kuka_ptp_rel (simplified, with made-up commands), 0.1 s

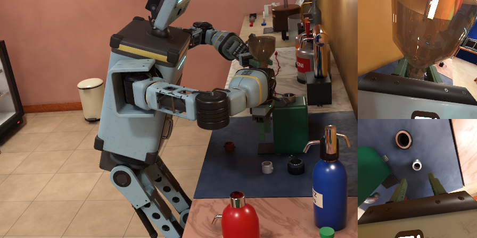R joints 107 42 -90 111 89 -89 86, 445 -174 153, -2 0 -100, -28 -96 0, 56. L joints 102 78 -96 130 38 12 43, 447 162 306, 48 -88 0, -88 -48 2, 44. Torso joints 460. Base. Camera 514 -1745 889, -21 90 -38, 98 17 -13

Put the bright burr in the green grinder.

R: PTP_REL {A1 -2.25, A2 -0.19, A3 -0.93, A4 -0.72, A5 -2.25, A6 1.65, A7 0.12}
L: GRIP(39.2)
